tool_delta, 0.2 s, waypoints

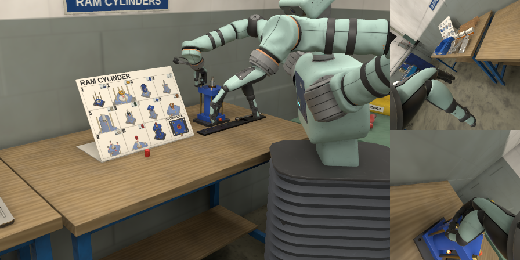R 29 422 1779, 0 100 -1, 54 1 84, 0, tips 16 29 89, 16 45 89, 5 36 57. L 90 267 856, 0 100 0, 96 0 26, 81, tips 13 10 103, 18 -89 104, 3 -90 105. Base. Camera 576, 0 33 94, 100 -1 0

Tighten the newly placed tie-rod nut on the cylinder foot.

R496499499499501546500t499505498i501495499m500501499 L498502500500500500500 B500500500
